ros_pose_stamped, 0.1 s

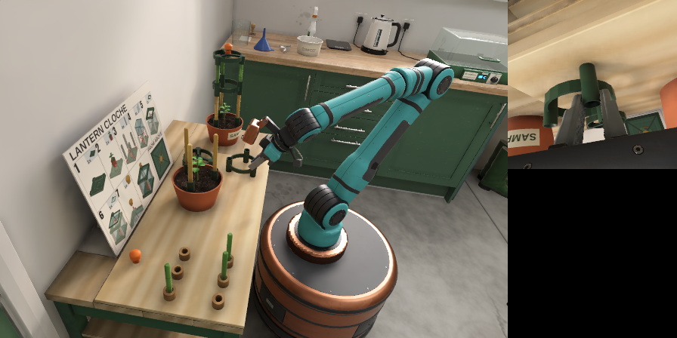R 358 110 61, 59 -8 -80, 13 99 0, 20. Camera 282 994 675, 7 -81 -58, -98 -15 10
pose: {position: {x: 0.3577, y: 0.1097, z: 0.0607}, orientation: {x: 0.062, y: 0.947, z: -0.021, w: 0.315}}
gripper: {position: 0.0196}

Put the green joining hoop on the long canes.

pose: {position: {x: 0.3583, y: 0.1106, z: 0.1022}, orientation: {x: 0.033, y: 0.948, z: -0.011, w: 0.315}}
gripper: {position: 0.0000}
